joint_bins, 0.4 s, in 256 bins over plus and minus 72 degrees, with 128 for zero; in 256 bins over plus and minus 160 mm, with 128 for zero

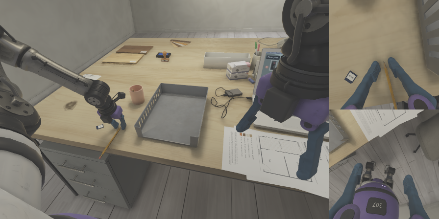R joints 107 6 -87 84 -74 96 -101, 444 31 276, 0 0 -100, 0 -100 0, 100. L joints 32 111 -74 128 59 -44 83, 263 534 18, 18 18 -97, 70 -71 0, 21. Torso joints 162. Camera 206 -53 519, 34 71 -62, 87 -49 -8

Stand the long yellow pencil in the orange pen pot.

128 128 128 128 128 128 128 255 126 133 131 134 145 126 118 76 128
